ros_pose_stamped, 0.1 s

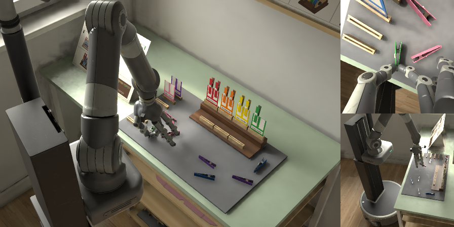R 369 255 40, 1 -2 -100, 64 -77 2, 1, tips 0 -13 176, 30 106 171, 0 11 178, -30 108 170. Base. Camera -231 -852 1361, 38 61 -69, 84 -54 0
pose: {position: {x: 0.3692, y: 0.2546, z: 0.0395}, orientation: {x: 0.939, y: 0.342, z: 0.003, w: 0.009}}
gripper: {position: 0.0008}
thumb: {thumb_x: 0.0000, thumb_y: -0.0135, thumb_z: 0.1758}
index: {index_x: 0.0303, index_y: 0.1060, index_z: 0.1708}
middle: {middle_x: 0.0000, middle_y: 0.0106, middle_z: 0.1776}
ring: {ring_x: -0.0303, ring_y: 0.1080, ring_z: 0.1701}
base: {forward: 0.0000, left: 0.0000, turn_left: 0.000}

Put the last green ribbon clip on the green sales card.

pose: {position: {x: 0.3671, y: 0.2514, z: 0.0343}, orientation: {x: 0.936, y: 0.351, z: 0.002, w: 0.010}}
gripper: {position: 0.0000}
thumb: {thumb_x: 0.0000, thumb_y: -0.0058, thumb_z: 0.1729}
index: {index_x: 0.0303, index_y: 0.0989, index_z: 0.1743}
middle: {middle_x: 0.0000, middle_y: -0.0003, middle_z: 0.1727}
ring: {ring_x: -0.0303, ring_y: 0.1045, ring_z: 0.1721}
base: {forward: 0.0001, left: 0.0000, turn_left: 0.000}
